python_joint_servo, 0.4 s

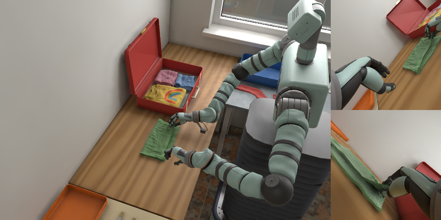R joints 49 18 -83 74 -28 -65 129, 531 40 29, 64 20 -74, 71 23 67, 0, tips 13 30 106, 18 42 105, 4 42 107. L joints -2 82 -23 121 10 -21 74, 431 348 142, 36 -11 -92, -88 28 -38, 25, tips 12 -20 104, 18 -59 105, 3 -58 105. Torso joints 250. Base. Camera 222 1170 1171, 22 -71 -67, -94 -33 4
right.servo_j([0.859, 0.306, -1.457, 1.294, -0.488, -1.137, 2.259])
right.gripper.move(0.000)
right.move_thumb(0.013, 0.030, 0.106)
right.move_index(0.018, 0.042, 0.105)
right.move_middle(0.004, 0.042, 0.107)
left.servo_j([-0.043, 1.438, -0.401, 2.111, 0.174, -0.371, 1.297])
left.gripper.move(0.025)
left.move_thumb(0.012, -0.020, 0.104)
left.move_index(0.018, -0.059, 0.105)
left.move_middle(0.003, -0.058, 0.105)
torso.move(0.250)
base.move(0.000, 0.000, 0.000)

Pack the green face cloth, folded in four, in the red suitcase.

right.servo_j([0.846, 0.324, -1.447, 1.353, -0.440, -1.153, 2.208])
right.move_thumb(0.018, 0.067, 0.086)
right.move_index(0.014, 0.019, 0.093)
right.move_middle(0.004, 0.028, 0.099)
left.move_thumb(0.013, -0.021, 0.104)
